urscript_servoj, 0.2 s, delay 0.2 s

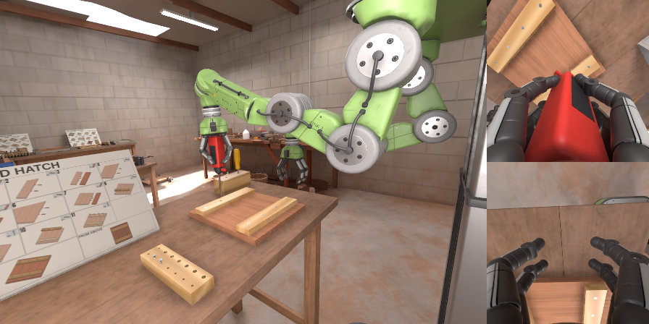R joints -10 -25 84 55 119 150 -51, 461 -130 73, 0 0 -100, -100 2 0, 63, tips 19 -39 146, 18 40 146, -18 39 146, -18 -39 146. L joints 2 14 91 12 113 159 -24, 563 205 211, -1 -5 -100, 68 73 -5, 17, tips 22 15 144, 18 -18 145, -18 -16 145, -18 18 145. Torso joints 681. Base. Camera -10 708 364, 65 -73 -21, -75 -66 -6
servoj([-0.1734, -0.4402, 1.4575, 0.9617, 2.0725, 2.6119, -0.8834]) # right
rq_move(127) # right
set_thumb([0.019, -0.039, 0.146]) # right
set_index([0.018, 0.040, 0.146]) # right
set_middle([-0.018, 0.039, 0.146]) # right
set_ring([-0.018, -0.039, 0.146]) # right
servoj([0.0418, 0.2425, 1.5843, 0.2018, 1.9770, 2.7812, -0.4188]) # left
rq_move(220) # left
set_thumb([0.022, 0.015, 0.144]) # left
set_index([0.018, -0.018, 0.145]) # left
set_middle([-0.018, -0.016, 0.145]) # left
set_ring([-0.018, 0.018, 0.145]) # left
set_torso([0.681])
set_base([0.000, 0.000, 0.0000])

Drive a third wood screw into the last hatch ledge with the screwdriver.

servoj([-0.1739, -0.4393, 1.4486, 0.9674, 2.0768, 2.6050, -0.8777]) # right
rq_move(126) # right
set_thumb([0.019, -0.040, 0.146]) # right
set_middle([-0.018, 0.040, 0.146]) # right
set_ring([-0.018, -0.040, 0.146]) # right
servoj([0.2584, 0.2004, 1.6398, 0.1865, 1.9173, 2.8333, -0.6880]) # left
rq_move(250) # left
set_thumb([0.019, -0.013, 0.128]) # left
set_index([0.017, 0.026, 0.117]) # left
set_middle([-0.019, 0.027, 0.116]) # left
set_ring([-0.019, -0.024, 0.118]) # left
set_torso([0.683])
